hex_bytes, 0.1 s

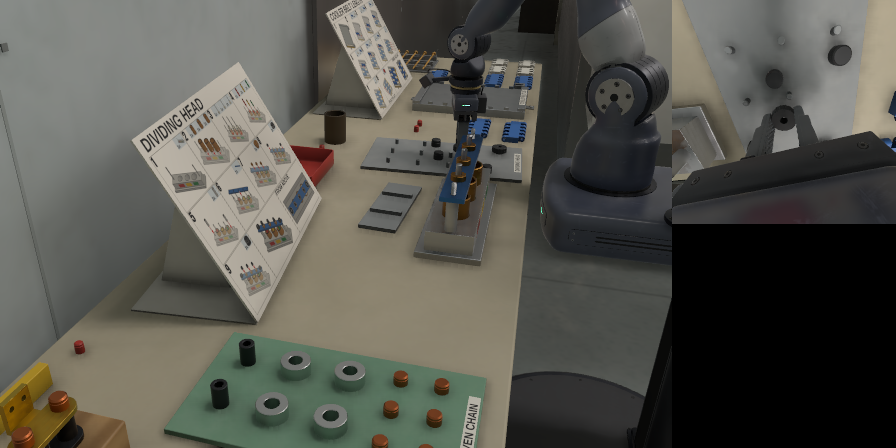R 270 509 1367, 1 100 0, 11 0 99, 29. Base. Camera 551, 0 46 89, 100 1 0

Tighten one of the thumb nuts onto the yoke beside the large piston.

7FD7C070D7FD802784CF0800800800
